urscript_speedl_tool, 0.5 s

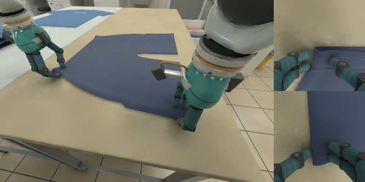R 110 225 148, 3 99 12, 23 -13 97, 30, tips 0 -24 146, 12 23 147, -12 23 146. L -291 225 332, 3 99 12, 16 -13 98, 32, tips 0 25 146, 12 -24 146, -12 -24 147. Base. Head 0 46. Camera 436, 0 72 70, 100 0 0

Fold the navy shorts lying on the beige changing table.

speedl(in_tool([0.000, 0.007, 0.001, 0.00, 0.00, 0.00]), a=5) # right
rq_move(229) # right
set_thumb([0.000, 0.022, 0.000]) # right
set_index([0.000, -0.019, 0.000]) # right
set_middle([0.000, -0.015, 0.000]) # right
speedl(in_tool([0.001, 0.005, 0.001, 0.00, 0.00, 0.00]), a=5) # left
rq_move(226) # left
set_thumb([0.000, -0.019, 0.000]) # left
set_index([0.000, 0.018, 0.000]) # left
set_middle([0.000, 0.018, 0.000]) # left
set_base([0.000, 0.000, 0.000])
set_head([0.00, 0.00])
